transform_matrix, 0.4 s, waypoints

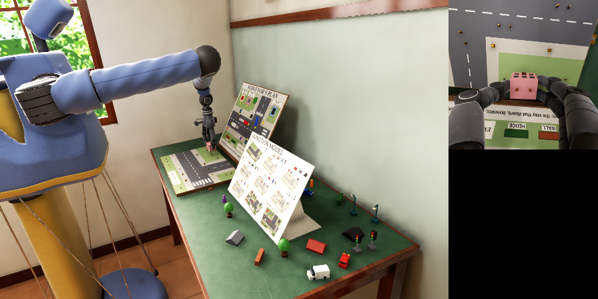R 697 230 97, -1 0 -100, -10 100 0, 45, tips 0 -34 176, 15 34 178, -15 34 178. Base. Camera 384 -1256 702, 23 89 -39, 95 -29 -10
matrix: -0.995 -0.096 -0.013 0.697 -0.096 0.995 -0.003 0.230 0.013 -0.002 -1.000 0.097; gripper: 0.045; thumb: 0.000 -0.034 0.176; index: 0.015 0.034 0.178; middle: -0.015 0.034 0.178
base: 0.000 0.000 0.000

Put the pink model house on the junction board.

matrix: -0.997 -0.072 -0.001 0.688 -0.072 0.997 0.002 0.247 0.001 0.003 -1.000 0.075; gripper: 0.031; thumb: 0.000 -0.025 0.175; index: 0.015 0.027 0.177; middle: -0.015 0.027 0.177
